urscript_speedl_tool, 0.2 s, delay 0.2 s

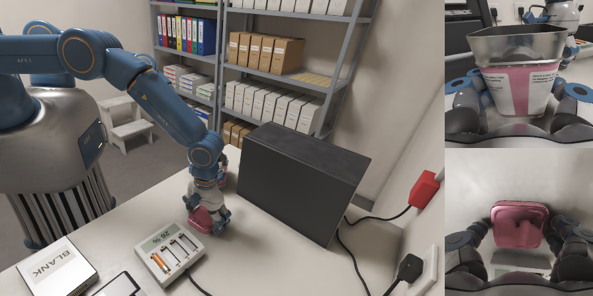R -19 502 445, 0 100 0, 81 0 -59, 88, tips 0 -56 116, 15 55 118, -15 55 117. L -8 480 623, 46 12 -88, -89 0 -46, 67, tips 0 48 116, 15 -42 117, -15 -42 117. Camera 1426, 3 53 85, 100 -6 0

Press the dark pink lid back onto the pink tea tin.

speedl(in_tool([0.000, 0.000, 0.000, 0.00, 0.00, 0.00]), a=5) # right
rq_move(76) # right
set_thumb([0.000, 0.010, -0.001]) # right
set_index([0.000, -0.006, 0.000]) # right
set_middle([0.000, -0.006, 0.000]) # right
speedl(in_tool([0.000, 0.000, 0.000, 0.00, 0.00, 0.00]), a=5) # left
rq_move(139) # left
set_thumb([0.000, 0.000, 0.000]) # left
set_index([0.000, 0.000, 0.000]) # left
set_middle([0.000, 0.000, 0.000]) # left
